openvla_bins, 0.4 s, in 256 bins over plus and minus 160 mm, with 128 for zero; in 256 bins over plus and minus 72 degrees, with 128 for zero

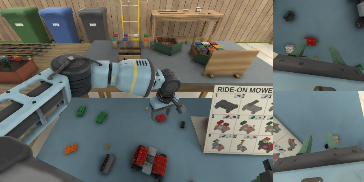R 345 287 331, 1 73 68, -37 64 -68, 41. L 116 117 573, 0 74 68, -93 24 -26, 70. Base. Head 20 43. Camera 1298, 0 -73 -68

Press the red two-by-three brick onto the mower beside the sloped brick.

128 128 128 128 128 128 95 140 127 159 128 119 119 161 128 128 128 128 128
